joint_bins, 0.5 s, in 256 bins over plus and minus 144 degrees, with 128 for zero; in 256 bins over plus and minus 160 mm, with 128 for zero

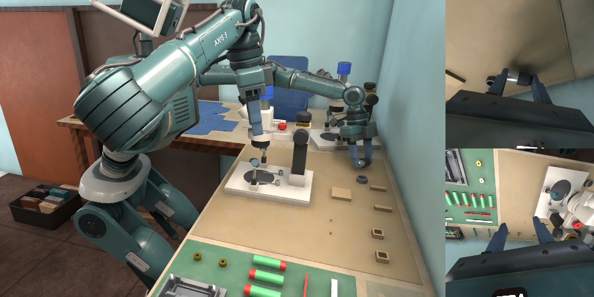R joints 133 64 -94 125 118 -102 56, 330 -245 254, 17 2 -99, -13 99 0, 54. L joints 92 4 -111 32 121 -64 -36, 673 59 26, 18 -29 -94, 85 52 0, 47. Torso joints 263. Base. Camera 325 -852 472, -9 91 -41, 100 10 -1

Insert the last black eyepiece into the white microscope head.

128 128 128 128 128 128 128 124 138 132 116 149 123 138 173 100 127 128 128 128
